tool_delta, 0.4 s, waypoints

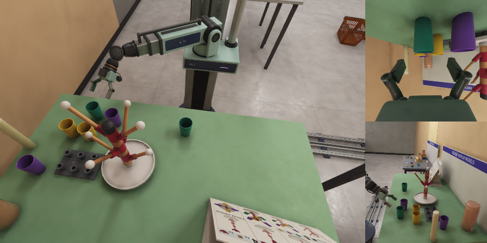R -415 688 647, -39 55 -74, 89 1 -46, 94. Base. Camera 815, 2 82 58, 100 -2 0

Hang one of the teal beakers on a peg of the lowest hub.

R523493597500499502500 B500500500
